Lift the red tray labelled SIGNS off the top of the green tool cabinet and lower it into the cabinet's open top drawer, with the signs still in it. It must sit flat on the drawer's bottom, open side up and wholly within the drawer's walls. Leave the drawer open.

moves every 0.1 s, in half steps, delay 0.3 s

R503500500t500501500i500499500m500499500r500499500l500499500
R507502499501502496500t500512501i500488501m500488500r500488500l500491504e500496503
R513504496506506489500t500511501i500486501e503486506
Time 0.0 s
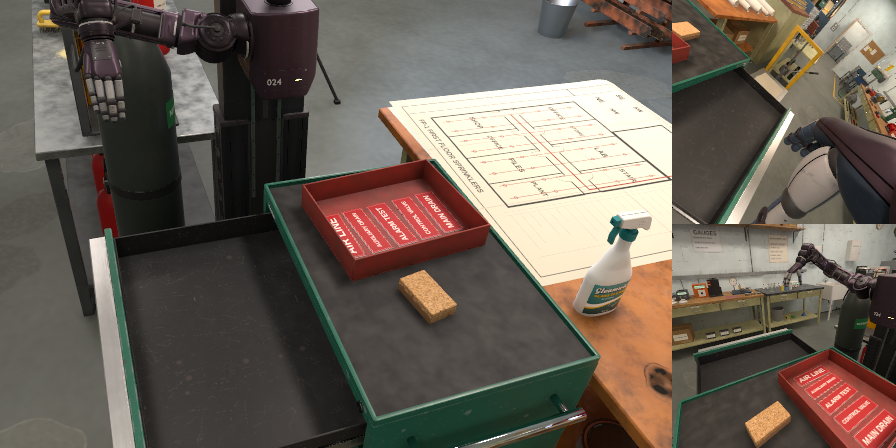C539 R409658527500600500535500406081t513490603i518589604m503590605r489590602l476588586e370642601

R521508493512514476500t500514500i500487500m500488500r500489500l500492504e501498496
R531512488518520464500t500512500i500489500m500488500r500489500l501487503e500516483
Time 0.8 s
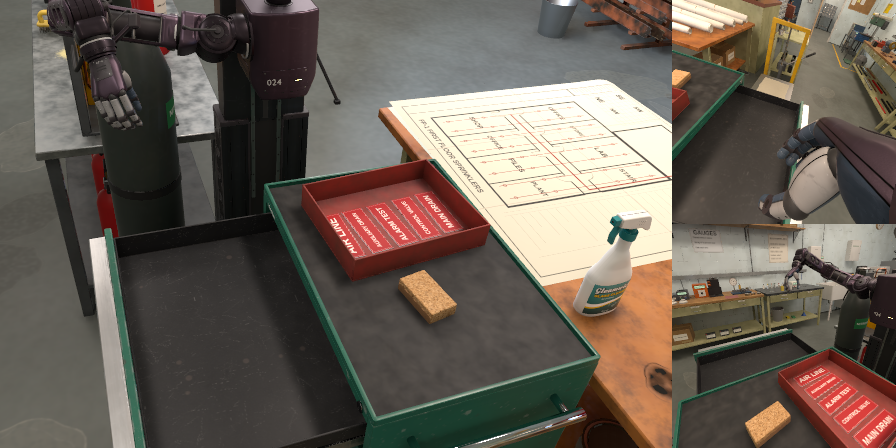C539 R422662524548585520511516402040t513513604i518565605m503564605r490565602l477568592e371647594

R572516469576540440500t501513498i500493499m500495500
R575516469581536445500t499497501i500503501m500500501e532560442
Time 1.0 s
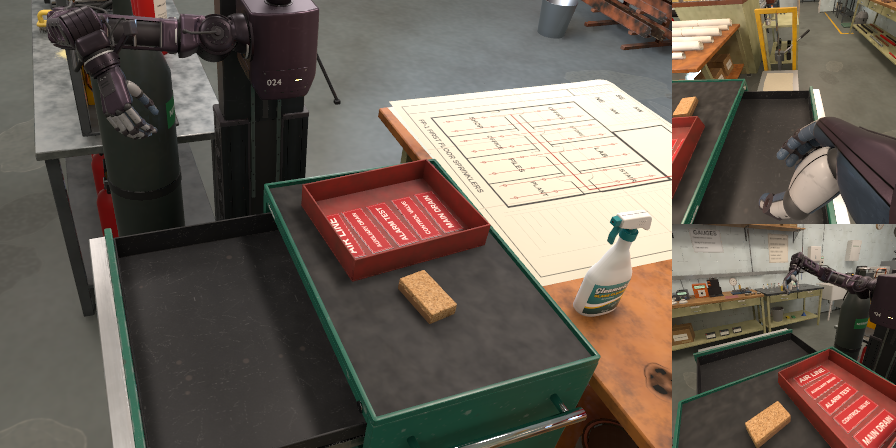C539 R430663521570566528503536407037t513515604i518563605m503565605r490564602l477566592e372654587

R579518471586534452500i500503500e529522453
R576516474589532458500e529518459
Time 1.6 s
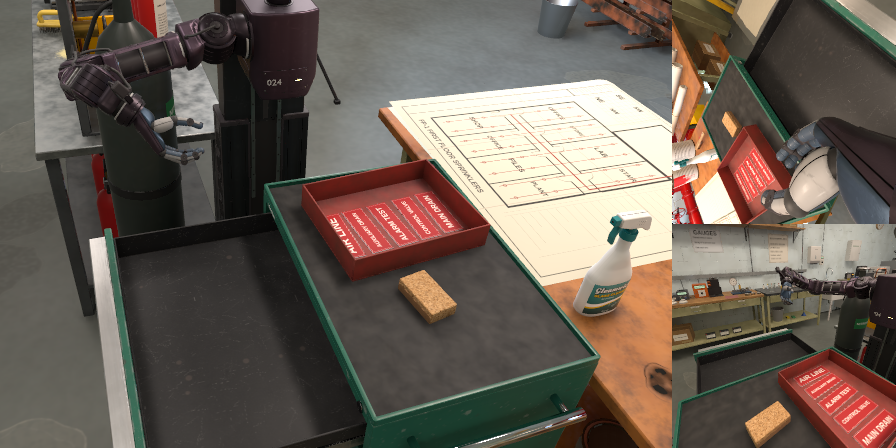C539 R453667512598496521511593466035t512516605i518563605m503563606r490564602l477566592e382670570

R592530489603516492500
R592534495603514497500
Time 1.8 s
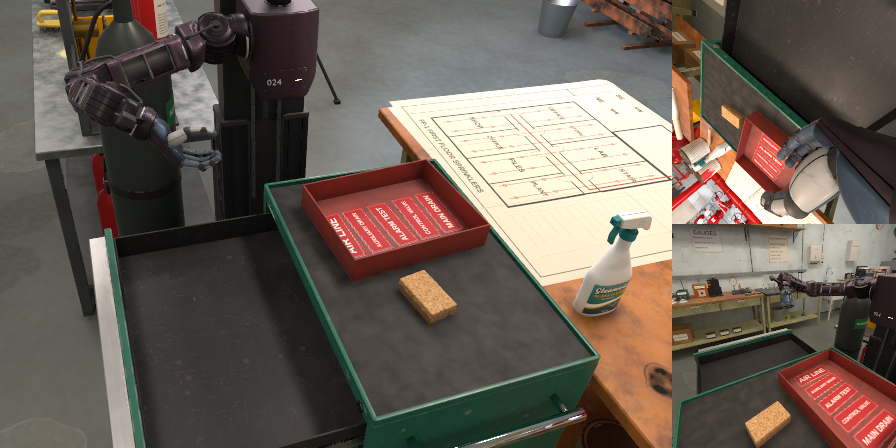C539 R461669509598482510519598498035t512515604i518563605m503564606r490564602l477566592e387673565

R595536500603510506500
R596538507602508513500
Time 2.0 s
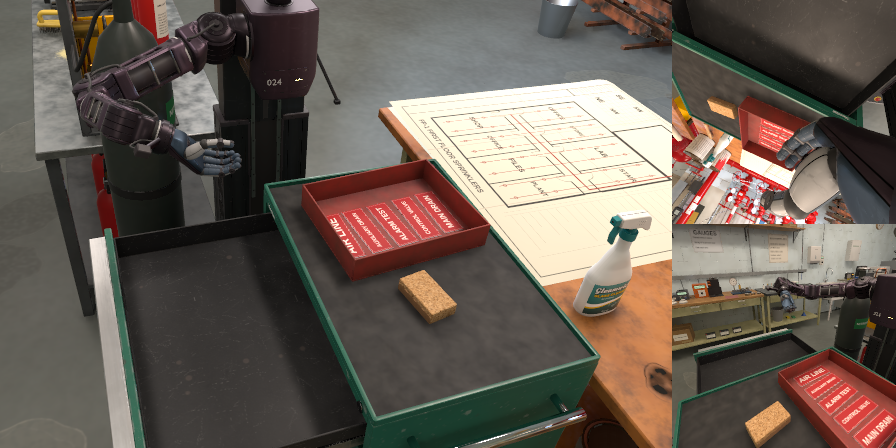C539 R470672507597477497523592531036t513515604i518563605m503564606r490564602l477566592e392676560

R596540516602506521500
R595544523601506529500
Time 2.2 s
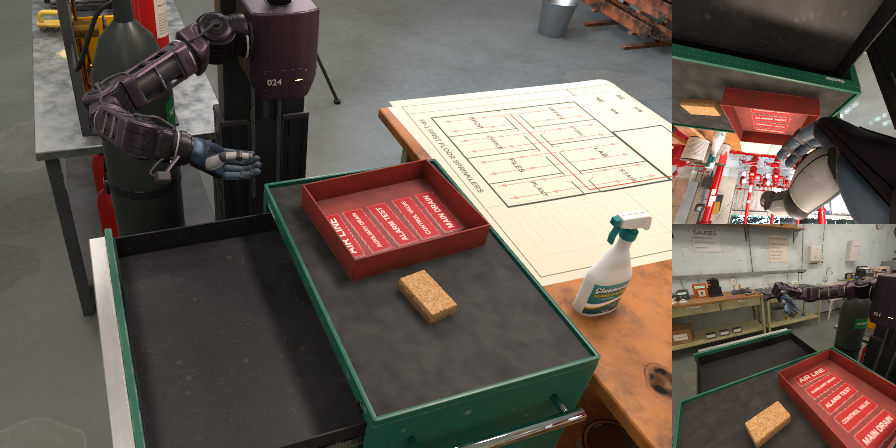C539 R479675507597481485524576561036t513515604i518563605m503564606r490564602l477566592e399678556

R589544526599506536500
R585544530595506543500
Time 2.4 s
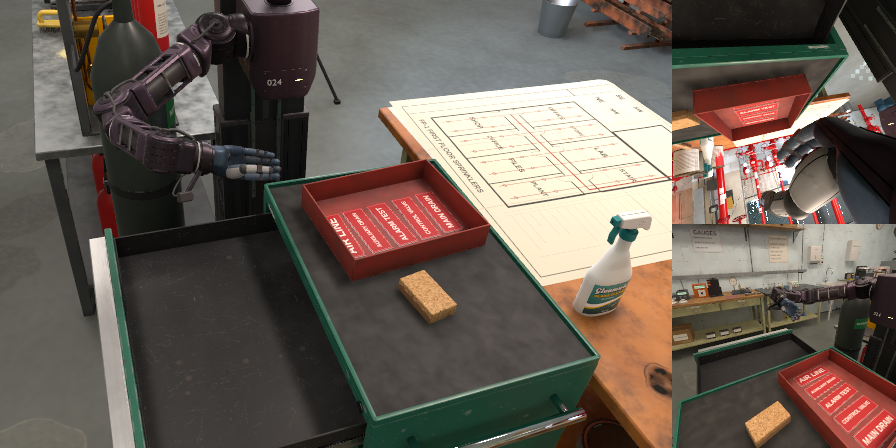C539 R489680507598493479521551583036t513515604i518563605m503564606r490564602l477566592e405680552

R577544533591508550500
R568546536587510557500
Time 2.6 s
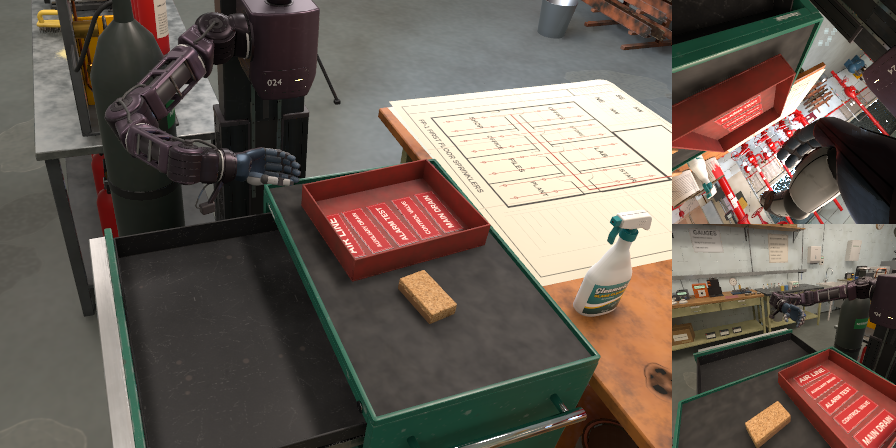C539 R498685510597512478519522596036t513515604i518563605m503564606r490564602l477566592e412680548

R558544535581514563500
R548542531577518567500e555470481
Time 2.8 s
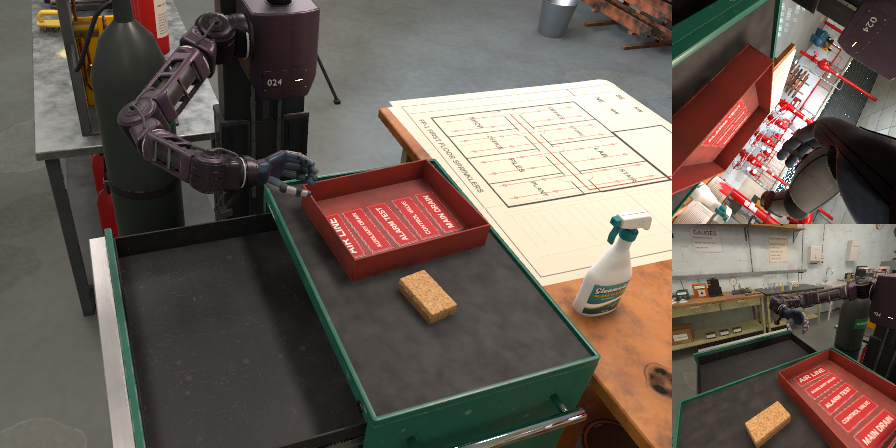C539 R506690513593534484519494598036t513515604i518563605m503564606r490564602l477566592e419680545

R534540522570524571500
R521536512562530571500
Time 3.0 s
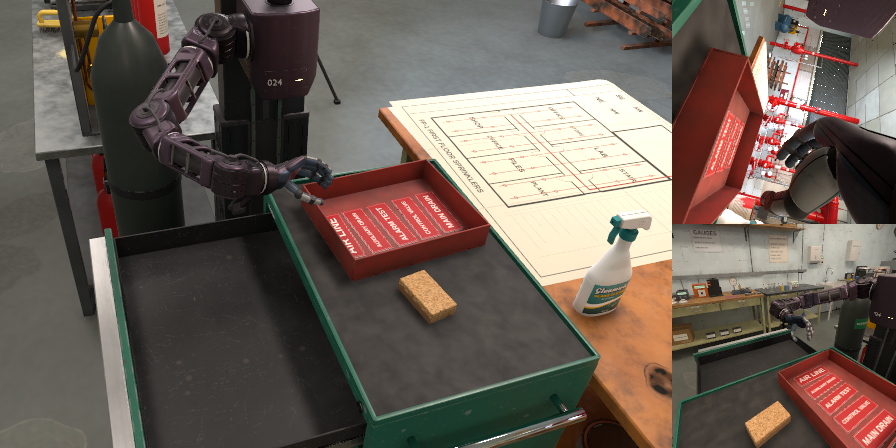C539 R512696516582556493527471592036t513515604i518563605m503564606r490564602l477566592e425678543

R510526504550532566500
R503518497537530556500
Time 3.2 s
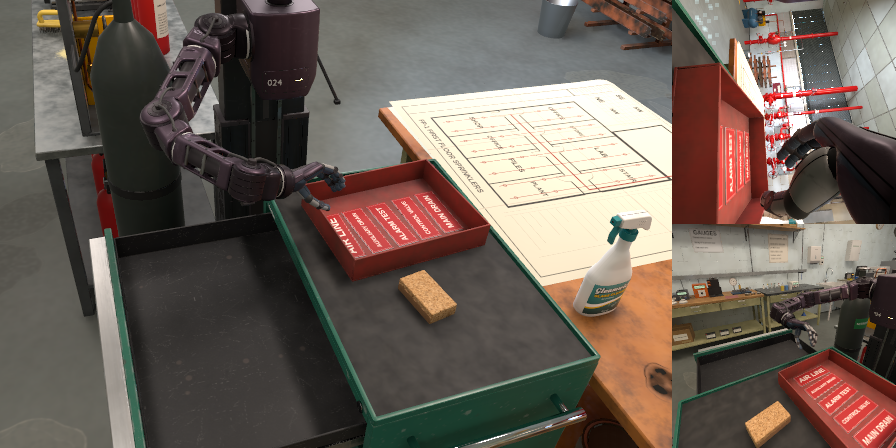C539 R515701519566575504542458580036t513515604i518563605m503564606r490564602l477566592e431675542

R499510496523522542500
R499506496514516528500
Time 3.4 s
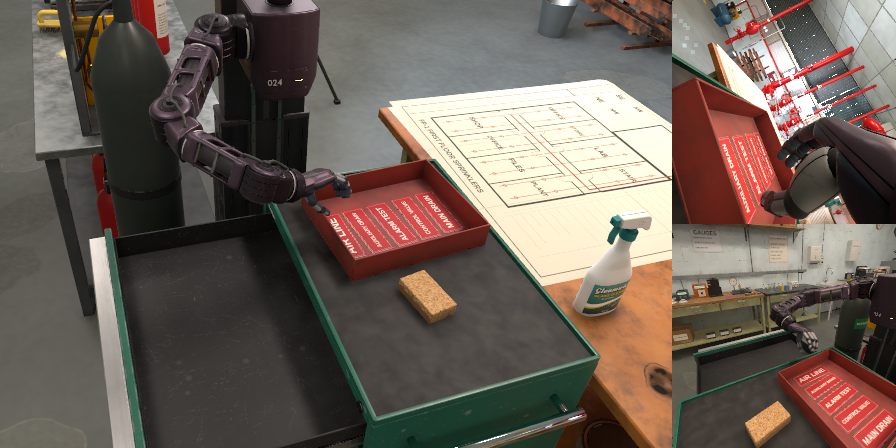C539 R516704519548587513560456567036t513515604i518563605m503564606r490564602l477566592e434672541

R499502499507510515500
hold
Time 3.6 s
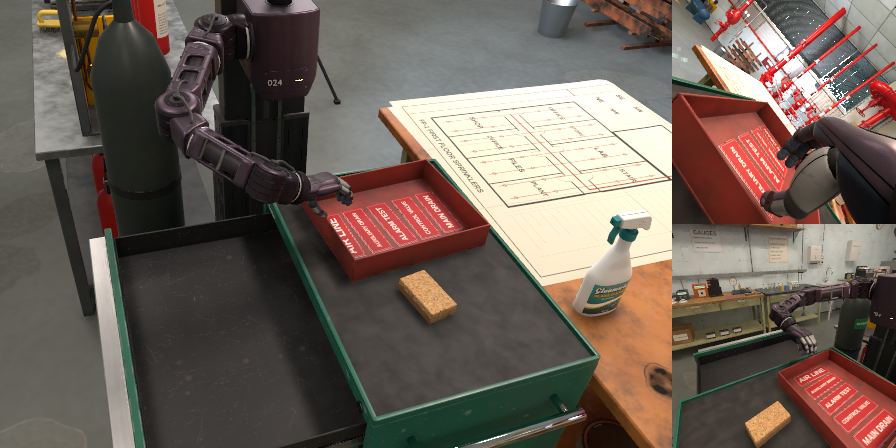C539 R515706519535592518572461557036t513515604i518563605m503564606r490564602l477566592e437669540

hold
R500498503500500500500
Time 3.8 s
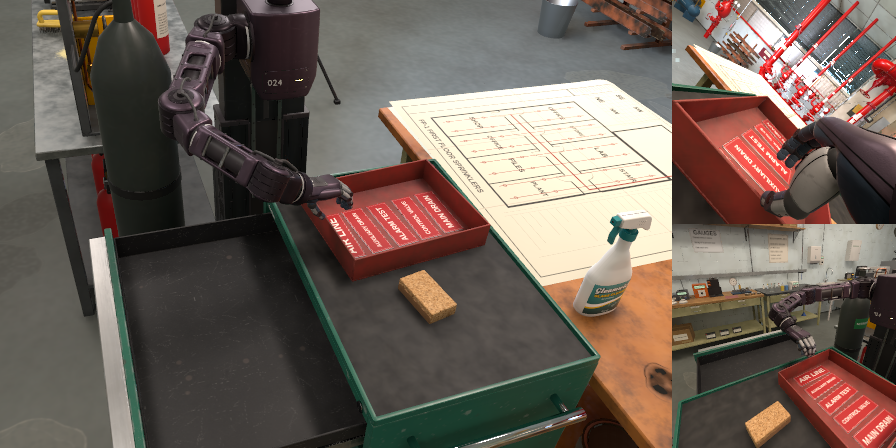C539 R515706518530593520577464553036t513515604i518563605m503564606r490564602l477566592e438668540

hold
R501502501t500505500i500496500m500494499r500495500l500496500
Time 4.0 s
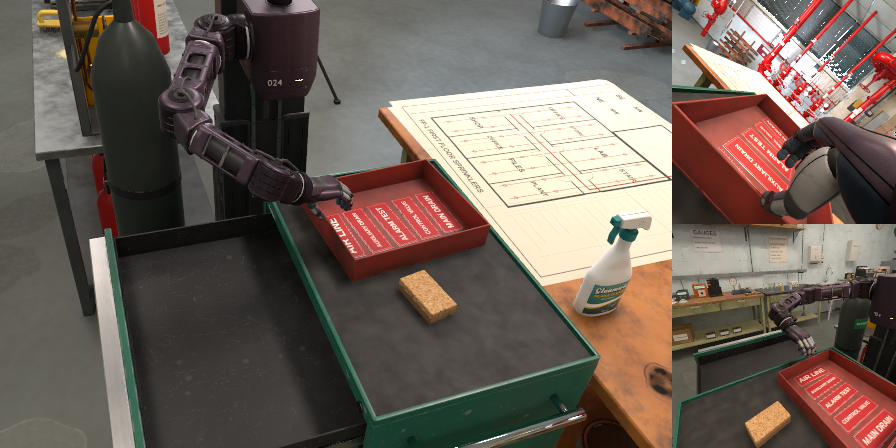C539 R514706518530593520577464552036t513515604i518563605m503564606r490564602l477566592e437668540

R501510504
R502524510t500505500i500496500m500495500r500495500l500496500
R502544510t500504500i500496500m500496500r500494500l500496500
R500560506t500504500i500496500m500496500r500495500l500496500
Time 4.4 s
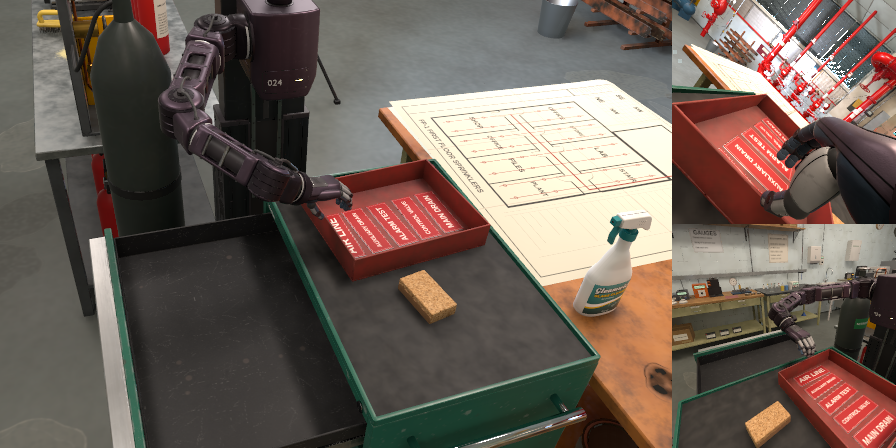C539 R514707518530593520577464552031t513517604i518561605m503561605r490561602l477563592e438668540

R501566504t500504500i500496500m500495500r500494500l500495500
R501560504t500504500i500496500m500495500r500494500l500495500
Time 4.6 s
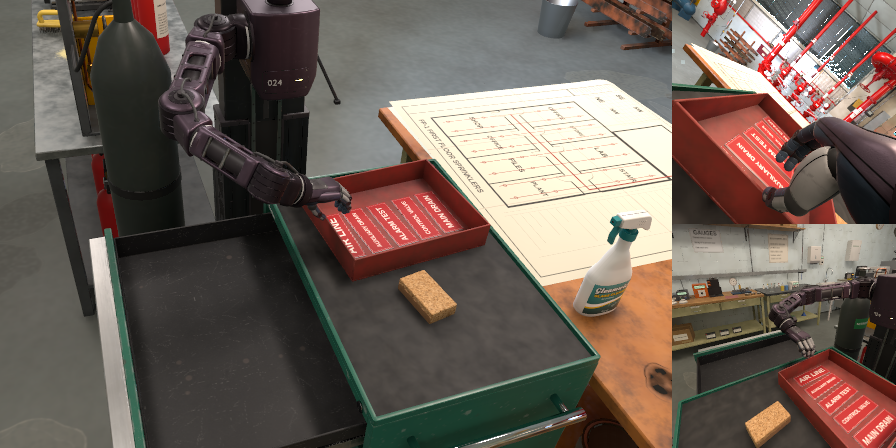C539 R515709519530593520577464552026t513520604i518559605m503558605r490559602l477561592e437670540

R501546504t500504500i500496500m500495500r500494500l500495500
R500530503t500504500i500496500m500495500r500494500l500495500
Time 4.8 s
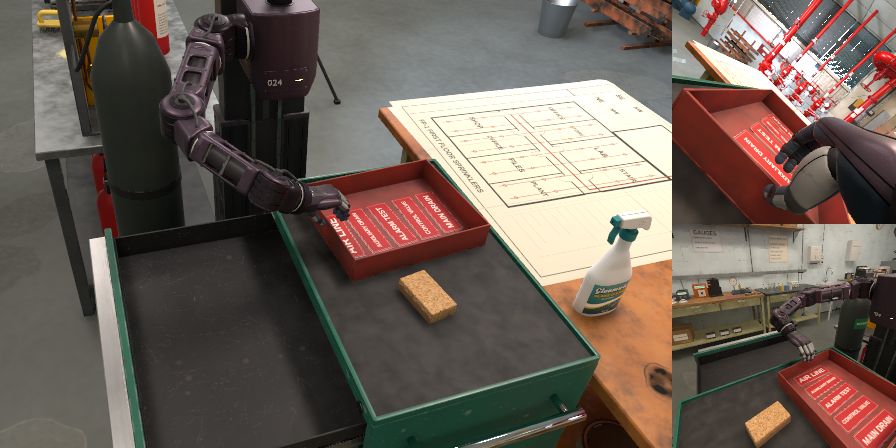C539 R514716519530593520577464552021t513523604i518556605m503555605r490555602l477558592e438674541

Rt500504500i500496500m500495500r500494500l500495500
Rt500504500i500496500m500495500r500494500l500495500
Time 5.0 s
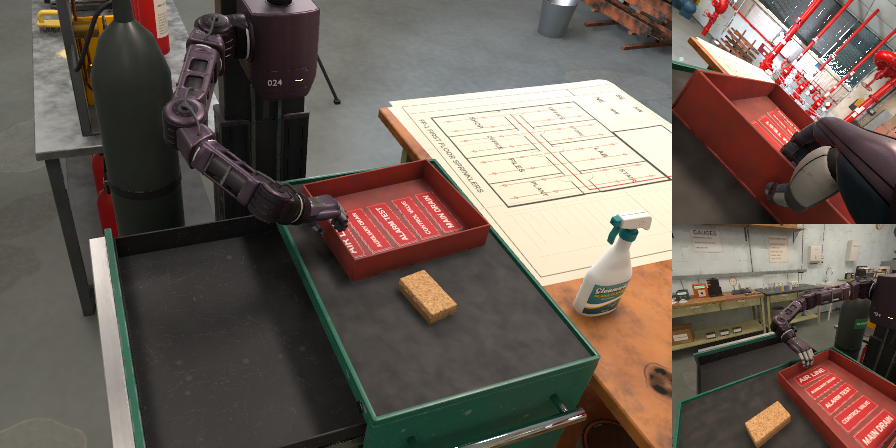C539 R514722519530593520577464552015t513525604i518554605m503552605r490551602l477555592e439677541

Rt500499500i500495500m500495500l500494500
Ri500495500m500495500l500494500
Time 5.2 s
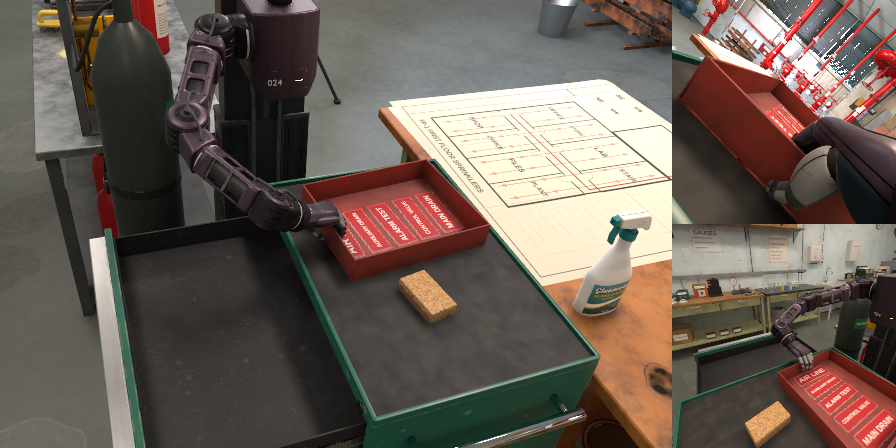C539 R514725519530593520577464552011t513527605i518552605m503549605r489547603l477552592e440678541

Ri500495500
Rt500503500i500499500m500500499r500497500l500496500
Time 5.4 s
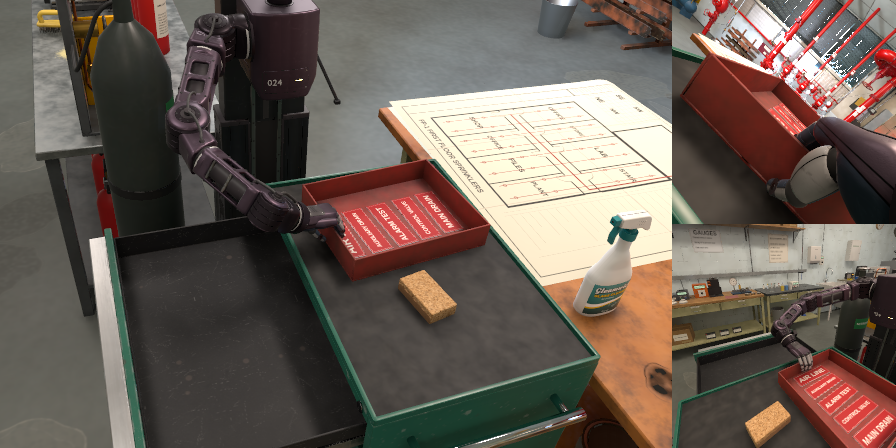C539 R514725519530593520577464552007t513528605i518549605m503546605r489544603l477549592e439678541

Rt502521493i499492496m500497497
R500500503t504535482i499484491m501493495
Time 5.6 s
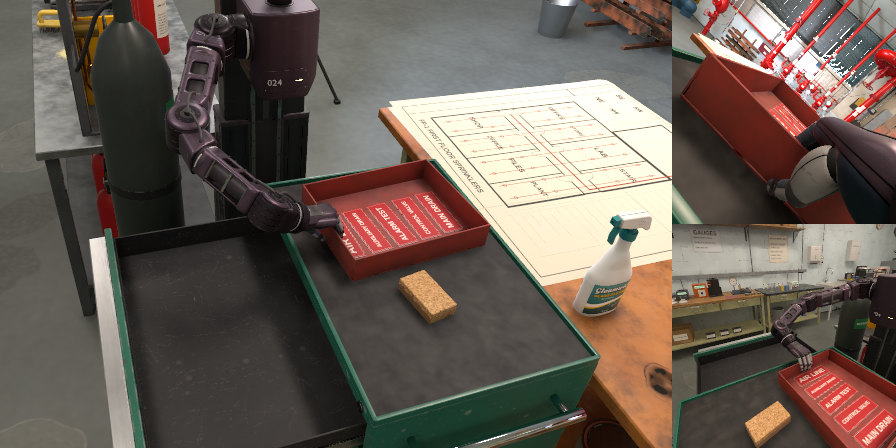C539 R514725519530593520577464552005t513527605i518546605m503543605r489543603l477545592e440678541

Rt506541473i499481488m501490494
Rt506538474i499482489m501490494r501495497l501497499
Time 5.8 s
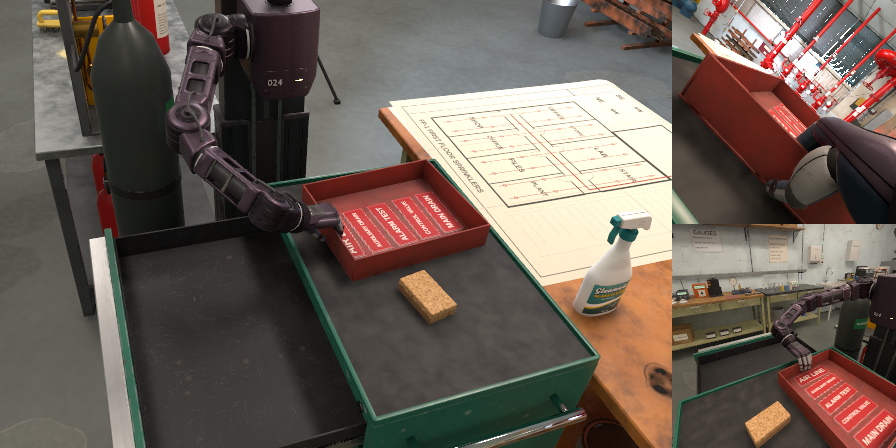C539 R514725519530593520577464552004t513527605i518545605m503542605r489541603l476543592e440678541

R503498503t505537476i500481490m500489494r502493496
hold
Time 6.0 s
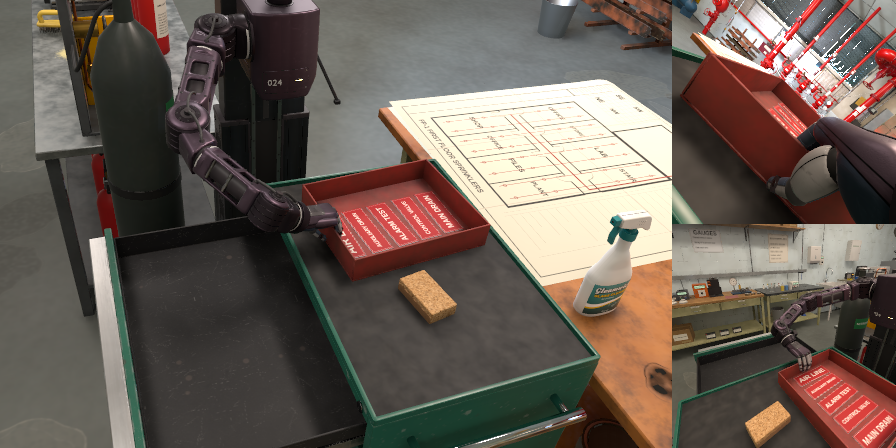C539 R514725519530593520577464552000t513531604i516543604m504542604r489541603l476542592e439678541

R501496501
R501488501e499490501
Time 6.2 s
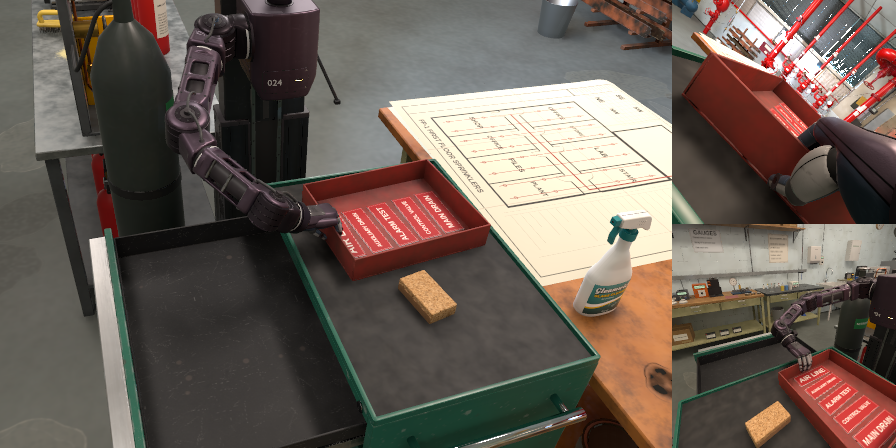C539 R514725519529594520577465553000t514532603i517544604m502542604r489540603l476542592e440678541

R500470503501502499500e497474500
R501450504e497456500
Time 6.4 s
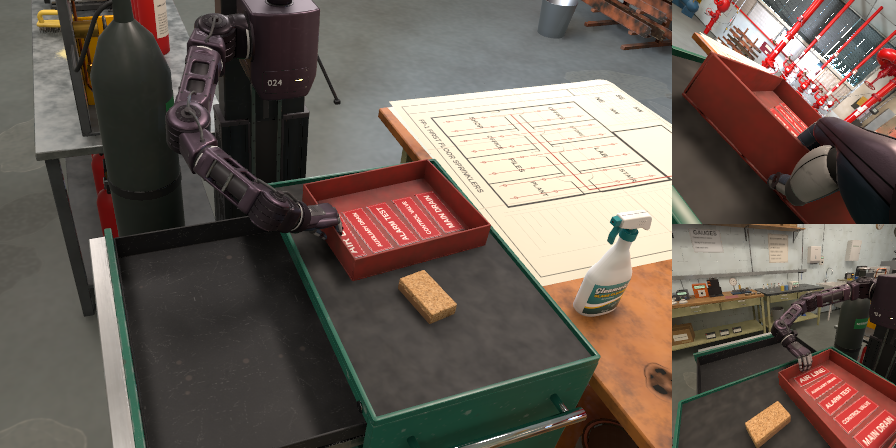C539 R514725519529594520577465553000t514532604i517543604m504541604r490540602l476541592e440678541

R501440504e497450500
R500434503t504539474i499482490r500496498e496446499
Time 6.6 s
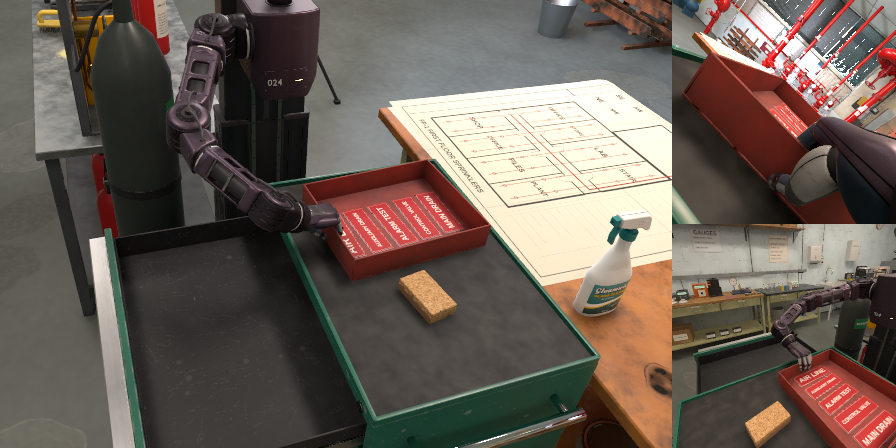C539 R514724519529594520577465553000t514531604i517543604m505541604r491540602l476541592e440675541

R500438503503500494500e496452499
R500448503503500491500e497462500
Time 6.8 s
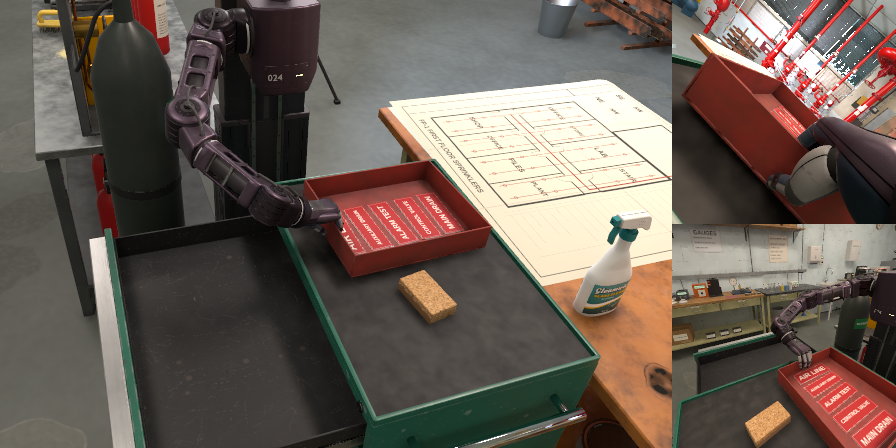C539 R514719519528594519578466553000t514530604i517543604m504540604r491538602l477541592e440670541

R500456503504500490500e500468503
R500468503i499483491l501499500e501474504
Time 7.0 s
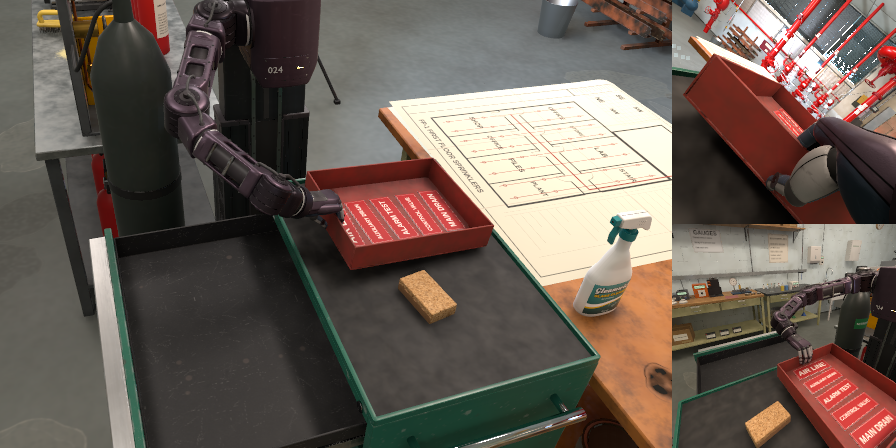C539 R514713519527594519578467552000t514530604i517543604m504540604r490538602l477540592e439664541

Re500490503
R500494506
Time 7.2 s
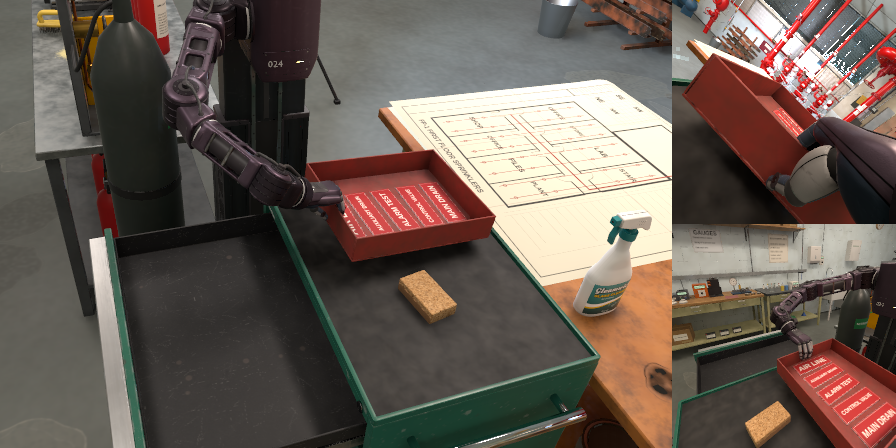C539 R514709519528594519578466552000t514530604i517543604m505540604r490538602l477540592e439660541

hold
R500492503503500491500
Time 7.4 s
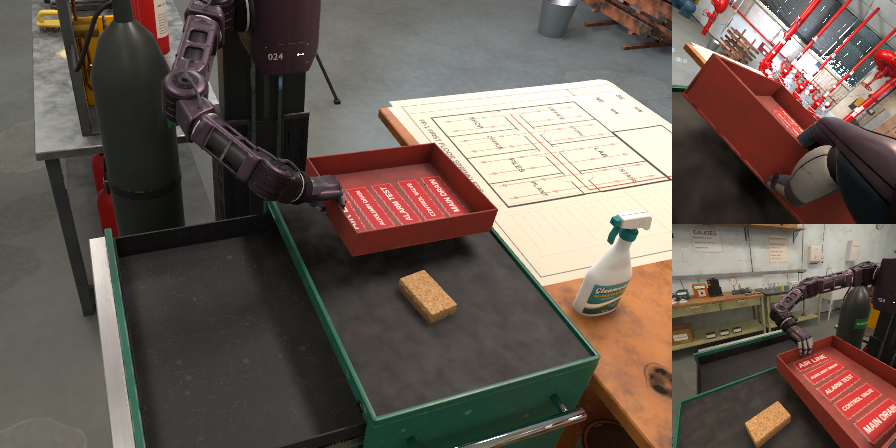C539 R514706519529594520578465552000t514530604i517543604m505540604r490538602l477541592e440658541

hold
hold
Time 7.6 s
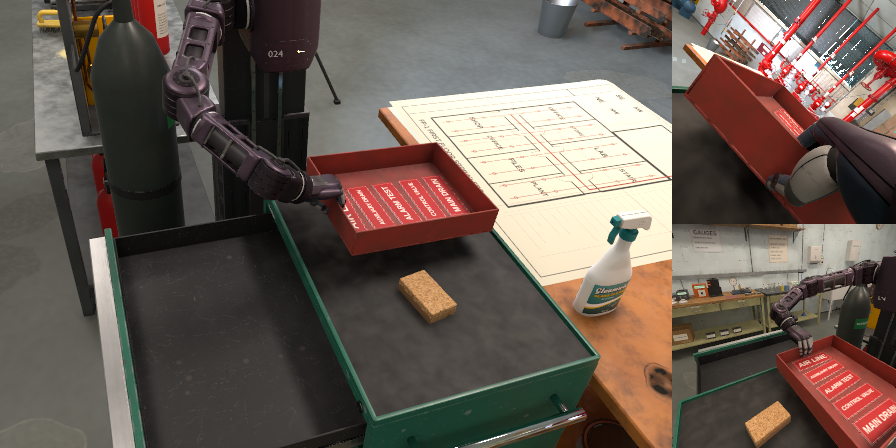C539 R514706519529594520578465552000t515530604i517543604m504540604r490538602l477540592e439658541

R499494504504502493500
R492494503504506493500
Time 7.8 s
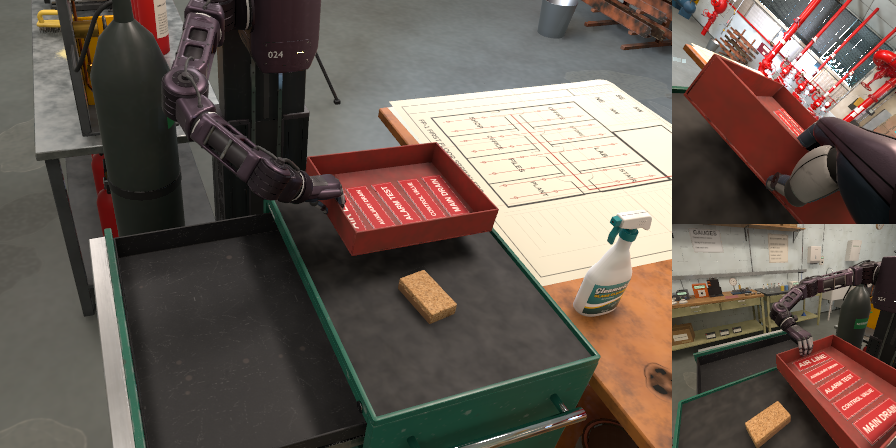C539 R514706519529594520578465552000t514530604i517543604m504540604r490538602l477540592e439658541

R482494499503512491500
R472494497503520491500
